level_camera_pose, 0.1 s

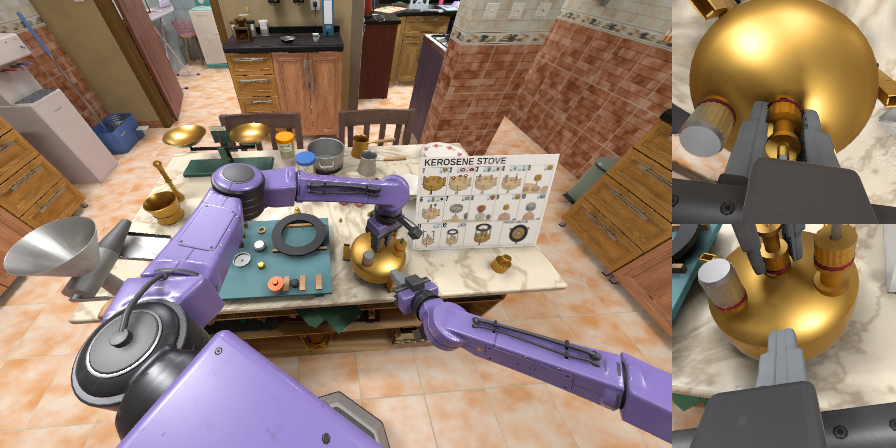R 166 606 338, -28 50 82, 94 -1 33, 0. L 133 593 437, 0 100 0, 83 0 56, 28. Base. Head 31 49. Camera 700, 0 75 66, 100 0 0
R542651334472550582594499533000 L533648359500600500583500556028 B500500500 E500500

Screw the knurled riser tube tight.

R542654335472551581594499533000 L533649360500600500584500554021 E499500
